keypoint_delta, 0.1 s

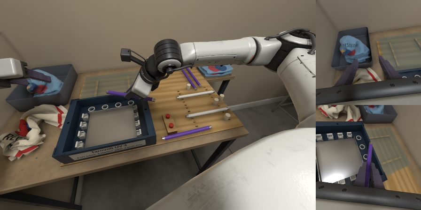R -116 341 379, -54 77 34, 26 -23 94, 14. L -469 288 399, -16 71 69, 97 0 23, 70. Base. Head -28 47. Camera 1273, 0 73 68, 100 0 0

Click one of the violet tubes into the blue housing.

R464508500492494489475498464 L500500500499501500499501500 E500500
